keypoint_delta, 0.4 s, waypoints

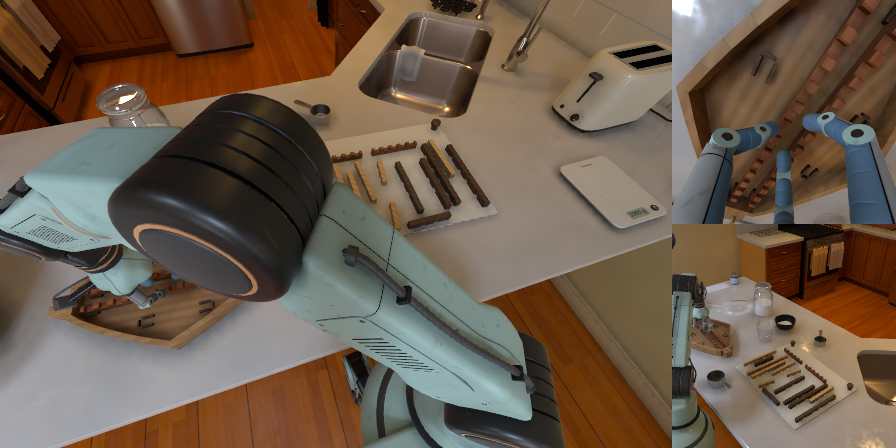R -364 536 175, 2 100 1, -27 -1 96, 36, tips 0 -15 146, 28 16 146, -27 16 147. Base. Camera 596, 0 86 52, 100 0 0

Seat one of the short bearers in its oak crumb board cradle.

R569462545500500504502500496t500500499i500500500m500500500 B500500500
